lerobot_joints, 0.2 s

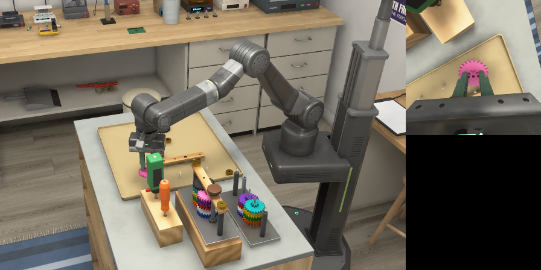R joints -31 55 44 1 82 -49, 645 293 89, 0 0 -100, 98 -18 0, 21. Torso joints 393. Base. Camera 657 1629 1084, -12 -83 -55, -99 12 3
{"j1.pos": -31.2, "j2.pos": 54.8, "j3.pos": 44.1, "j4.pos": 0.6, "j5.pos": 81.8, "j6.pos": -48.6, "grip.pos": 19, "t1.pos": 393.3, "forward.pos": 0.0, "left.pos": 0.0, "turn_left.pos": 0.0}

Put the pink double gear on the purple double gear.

{"j1.pos": -33.6, "j2.pos": 48.3, "j3.pos": 52.1, "j4.pos": 0.9, "j5.pos": 80.7, "j6.pos": -47.8, "grip.pos": 0, "t1.pos": 393.2, "forward.pos": 0.0, "left.pos": 0.1, "turn_left.pos": 0.0}
